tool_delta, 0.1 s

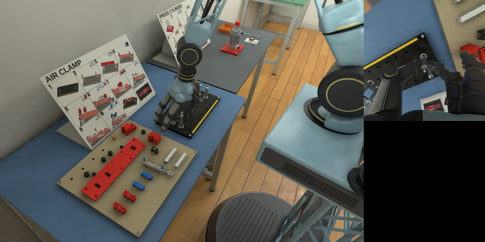R 31 626 699, -3 100 -1, -86 -4 -50, 7, tips 0 -16 175, 30 94 177, 0 14 177, -30 94 177. Camera 1547, 3 68 73, 100 -5 0

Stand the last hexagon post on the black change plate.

R500500504500500500493t500512495i500500500m500482492r500500500
